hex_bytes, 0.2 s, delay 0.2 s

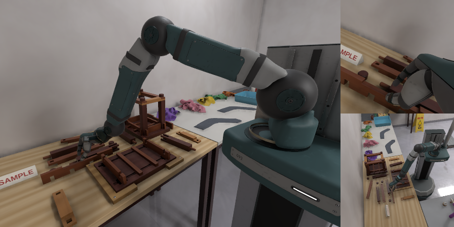R -384 403 607, -43 89 -13, -67 -22 70, 9, tips 15 29 124, 15 64 125, 6 44 74. Base. Camera 1267, 0 33 94, 100 0 0

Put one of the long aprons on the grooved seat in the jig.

803804805800800800E73800800800800800800800800800800800800
